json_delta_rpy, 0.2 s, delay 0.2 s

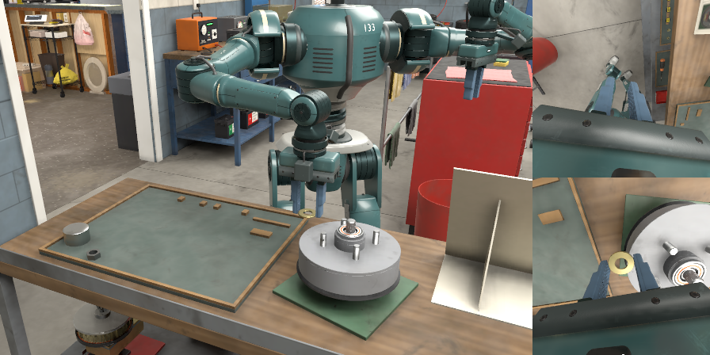R 528 -199 1004, 0 0 -100, 54 84 1, 38. L 300 271 1169, 0 0 -100, 54 -84 0, 22. Base. Camera 1386 -431 1444, -91 16 -39, 17 99 0

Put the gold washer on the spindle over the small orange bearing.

{"right": {"position": {"x": 23.0, "y": 15.1, "z": 16.1}, "rotation": {"roll": 0.1, "pitch": 0.3, "yaw": 0.4}, "grip": 0.00}}
